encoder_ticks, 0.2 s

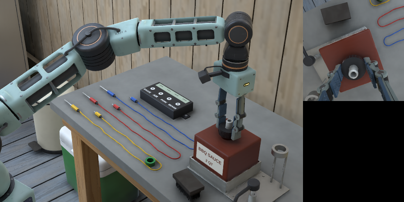R joints 13 66 -79 51 -115 -97 139, 526 -405 155, 1 0 -100, 38 92 0, 50. Torso joints 279. Base. Camera -430 -840 879, 69 50 -53, 58 -81 0
2200,2795,1147,2630,738,943,3626,50,279,0,0,2048

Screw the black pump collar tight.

2201,2795,1146,2628,738,941,3637,64,279,0,0,2048
